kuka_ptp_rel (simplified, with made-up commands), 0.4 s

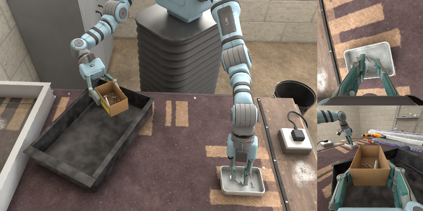R joints 60 -17 24 64 -67 92, 553 155 934, 13 94 -31, 99 -13 1, 71. L joints 51 49 34 20 -81 -6, 413 655 845, 11 27 -96, 54 -82 -17, 25. Torso joints 301. Camera 890 797 1625, -46 -51 -73, -74 67 0

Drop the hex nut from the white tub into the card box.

R: PTP_REL {A1 0.03, A2 -0.07, A3 -0.06, A4 -0.07, A5 0.08, A6 0.01}
R: GRIP(65.9)
L: PTP_REL {A1 4.57, A2 0.01, A3 -3.31, A4 1.37, A5 -3.00, A6 0.75}
